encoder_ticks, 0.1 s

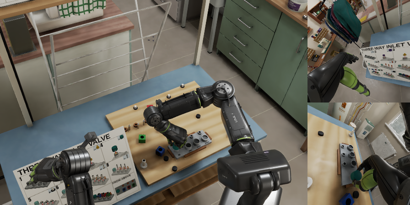R joints 109 55 -115 103 115 -115 -154, 351 -334 78, -4 -2 -100, -94 -35 4, 17, tips 15 22 124, 15 65 125, 7 44 67, -10 40 59, -21 39 54. L joints 117 29 -74 72 78 -97 41, 567 164 371, 0 0 -100, -100 0 0, 96, tips 15 12 123, 21 -106 124, 4 -106 125, -13 -107 122, -28 -104 102. Torso joints 390. Base. Camera 112 527 1287, 26 -63 -73, -91 -42 3
3289,2669,738,3214,3361,745,299,17,15,22,124,15,65,125,7,44,67,-10,40,59,-21,39,54,3376,2378,1202,2868,2936,941,2517,96,15,12,123,21,-106,124,4,-106,125,-13,-107,122,-28,-104,102,390,0,0,2048

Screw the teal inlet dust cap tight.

3281,2699,740,3163,3437,783,444,2,16,36,121,17,51,121,7,44,64,-10,40,58,-21,40,52,3375,2378,1202,2869,2936,942,2518,96,15,12,123,21,-106,124,4,-106,125,-13,-107,122,-28,-104,102,390,0,0,2048
